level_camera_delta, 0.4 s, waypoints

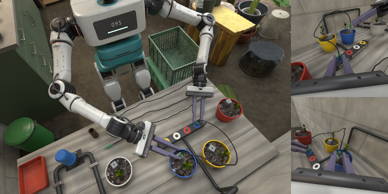R 80 666 156, 86 45 -26, -29 0 -96, 23. L 215 745 330, -11 44 -89, -99 0 13, 23. Camera 804, -5 84 54, 100 6 0

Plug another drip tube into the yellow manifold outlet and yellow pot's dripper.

R404467528496482549507 L512462550540523471507
